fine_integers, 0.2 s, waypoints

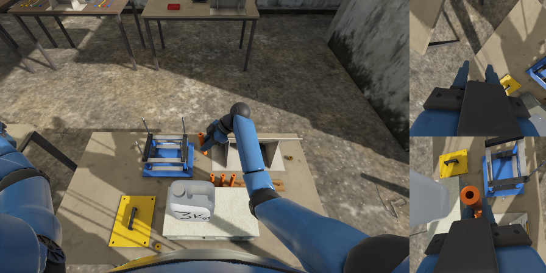R 534 5 309, -14 60 -79, 99 8 -11, 21. L 468 732 411, 5 19 -98, 45 -88 -15, 40. Base. Head 0 54. Camera 104 1 979, 58 0 -81, 0 -100 0
53415,539,30938,-17608,-18419,-4782,2097,46751,73247,41130,-28833,-6795,-1372,4009,0,0,0,9,9481

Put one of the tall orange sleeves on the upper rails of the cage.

54385,4746,32902,-17834,-18397,-5291,3,46723,73211,41166,-28837,-6796,-1377,4009,0,-20,-3,6,9478
